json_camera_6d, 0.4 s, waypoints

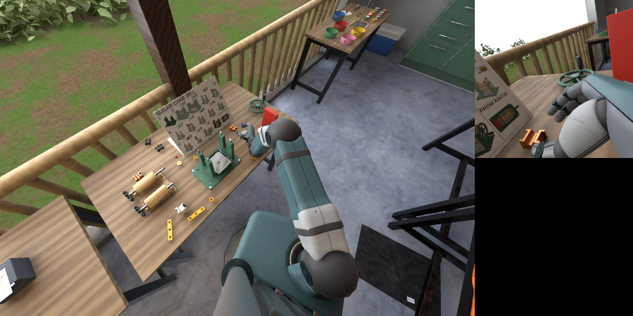R 14 -176 1005, -68 -20 70, 56 -76 33, 43, tips 15 18 125, 21 75 125, 4 76 125. Base. Head 26 61. Camera 1626, 0 -49 -87
{"arm": {"position": [0.014, -0.176, 1.005], "rotation": [-0.467, -0.617, -0.634, 0.560, -0.761, 0.328], "gripper": 0.043, "thumb": [0.015, 0.018, 0.125], "index": [0.021, 0.075, 0.125], "middle": [0.004, 0.076, 0.125]}, "base": [0.000, 0.000, 0.000], "head": [0.454, 1.059]}

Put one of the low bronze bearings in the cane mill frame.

{"arm": {"position": [-0.026, -0.208, 1.066], "rotation": [-0.490, -0.602, -0.631, 0.526, -0.781, 0.337], "gripper": 0.043, "thumb": [0.015, 0.017, 0.125], "index": [0.021, 0.076, 0.125], "middle": [0.004, 0.076, 0.125]}, "base": [0.000, 0.000, 0.000], "head": [0.454, 1.059]}
